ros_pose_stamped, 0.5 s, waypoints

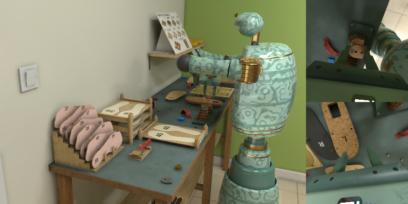R 430 -220 141, -1 0 -100, -1 100 0, 57. L 304 -58 127, 6 -5 -100, -100 -1 -5, 43. Base. Camera -78 1748 645, 37 -88 -30, -92 -39 2
right_pose: {position: {x: 0.4296, y: -0.2203, z: 0.1412}, orientation: {x: 0.003, y: -1.000, z: -0.001, w: 0.004}}
right_gripper: {position: 0.0569}
left_pose: {position: {x: 0.3042, y: -0.0583, z: 0.1266}, orientation: {x: -0.710, y: 0.703, z: -0.037, w: 0.001}}
left_gripper: {position: 0.0428}
base: {forward: 0.0000, left: 0.0000, turn_left: 0.000}

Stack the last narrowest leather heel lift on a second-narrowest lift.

right_pose: {position: {x: 0.4296, y: -0.2205, z: 0.1412}, orientation: {x: 0.003, y: -1.000, z: -0.001, w: 0.004}}
left_pose: {position: {x: 0.3048, y: -0.0575, z: 0.1090}, orientation: {x: -0.710, y: 0.704, z: -0.037, w: 0.002}}
left_gripper: {position: 0.0327}
base: {forward: 0.0001, left: 0.0001, turn_left: 0.000}
